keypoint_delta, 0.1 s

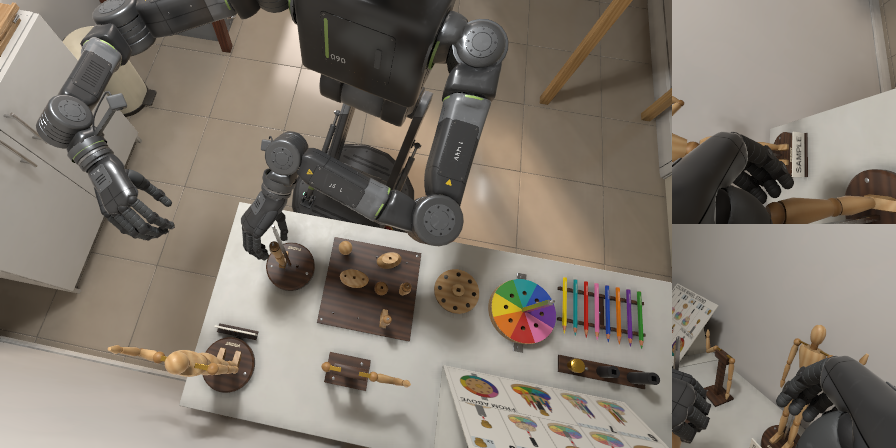R -319 720 274, 54 82 -19, 27 -38 -88, 50, tips 15 14 125, 21 79 126, 4 80 125, -12 80 122, -27 82 109. L -138 861 261, 25 88 -40, 87 -3 49, 36, tips 15 -21 125, 21 -72 125, 4 -72 125, -13 -73 122, -27 -76 110. Base. Camera 1033, 0 94 33, 100 0 0

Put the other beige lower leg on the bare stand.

R500500500499502505501498497t500500500i500500500m500500500r500500500l500500500 L501479527490506510499504512t500499500i500501500m500501500r500501500l500502500 B500500500
